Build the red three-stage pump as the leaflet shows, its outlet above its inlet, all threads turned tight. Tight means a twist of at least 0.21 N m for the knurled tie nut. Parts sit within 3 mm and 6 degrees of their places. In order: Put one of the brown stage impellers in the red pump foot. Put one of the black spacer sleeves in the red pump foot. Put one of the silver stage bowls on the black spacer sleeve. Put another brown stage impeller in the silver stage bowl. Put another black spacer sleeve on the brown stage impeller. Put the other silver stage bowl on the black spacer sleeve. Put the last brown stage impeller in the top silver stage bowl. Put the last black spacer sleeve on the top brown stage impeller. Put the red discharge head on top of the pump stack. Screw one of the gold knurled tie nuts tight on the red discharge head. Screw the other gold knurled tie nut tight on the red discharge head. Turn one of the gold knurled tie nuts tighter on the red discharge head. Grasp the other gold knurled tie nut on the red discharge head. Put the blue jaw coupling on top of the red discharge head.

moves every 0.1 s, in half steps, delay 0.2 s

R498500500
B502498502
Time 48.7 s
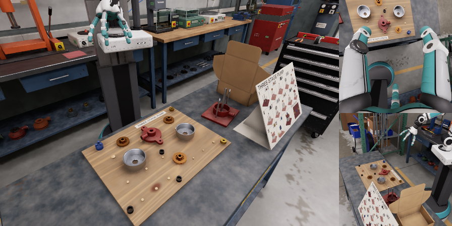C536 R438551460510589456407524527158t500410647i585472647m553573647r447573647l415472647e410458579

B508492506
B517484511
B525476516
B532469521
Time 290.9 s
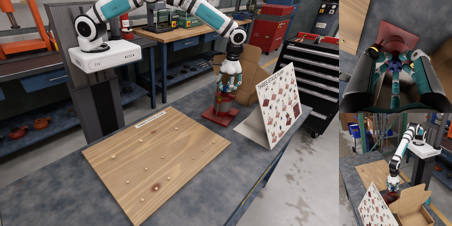C536 R574609459500600500594500535040t500472646i526492646m516522646r484523646l474492646e482505476

R485430489498502490500t500491500i508497500m505507500r495506500l492497500
R474420475496500481500t500490500i510496500m506509500r494508500l490497500
R458422458494500473500t500491500i509497500m506508500r494508500l491497500
R446434445491500471500i506498500
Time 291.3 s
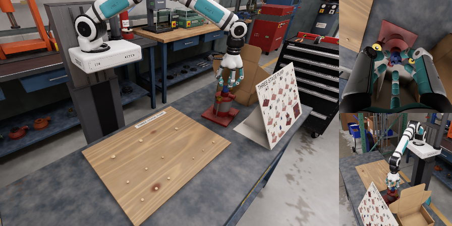C536 R574600458503600499594498534051t500466647i531490647m519527647r480527647l468490647e478499476

R438444436489500472500
R438452434489500470500
R438458436487500470500
R443464439486500475500
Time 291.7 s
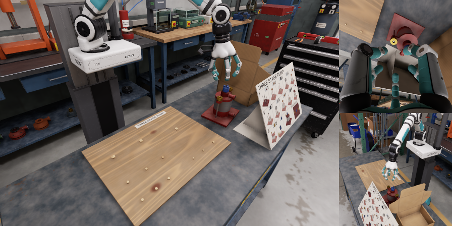C536 R564585446524597493591480535069t500457647i540487647m525534647r475534647l460487647e460478475

R457472455487502480500
R470482470491502486500
R484492485
R493496495498500498500
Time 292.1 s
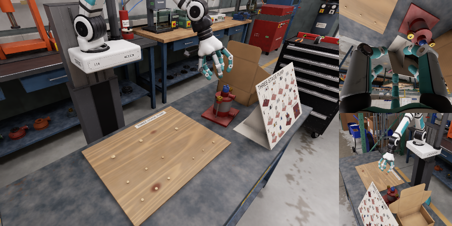C536 R553577433543589483586465537070t500457647i540487647m525535647r475535647l459487647e444468475

hold
hold
hold
hold
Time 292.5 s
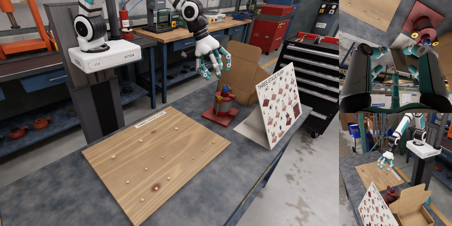C536 R551576431546587481585464538070t500457647i541487647m525535647r475535647l459487647e442467475

hold
hold
hold
hold
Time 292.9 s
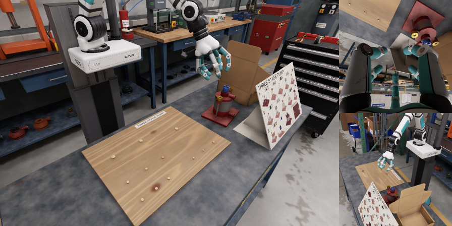C536 R551576431545587481585464538070t500457647i541487647m525535647r475535647l459487647e442467475

hold
hold
hold
hold
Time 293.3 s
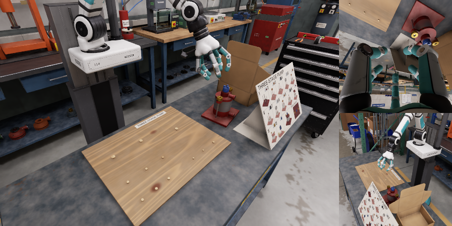C536 R551576431545587481585464538070t500457647i541487647m525535647r475535647l459487647e442467475

done
